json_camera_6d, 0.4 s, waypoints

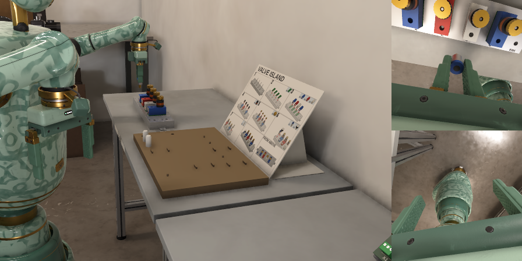R -260 62 803, -3 94 34, -56 27 -78, 110. L -235 -216 1698, -2 94 33, 31 32 -90, 19. Base. Camera 520, 3 -94 -34
{"right": {"position": [-0.260, 0.062, 0.803], "rotation": [0.830, 0.210, -0.516, -0.557, 0.271, -0.785], "gripper": 0.110}, "left": {"position": [-0.235, -0.216, 1.698], "rotation": [0.952, -0.080, 0.295, 0.305, 0.318, -0.898], "gripper": 0.019}, "base": [0.000, 0.000, 0.000]}

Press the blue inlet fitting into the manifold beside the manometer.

{"right": {"position": [-0.260, 0.062, 0.803], "rotation": [0.830, 0.210, -0.516, -0.557, 0.270, -0.785], "gripper": 0.110}, "left": {"position": [-0.261, -0.261, 1.846], "rotation": [0.950, -0.086, 0.302, 0.313, 0.335, -0.889], "gripper": 0.000}, "base": [0.000, 0.000, 0.000]}
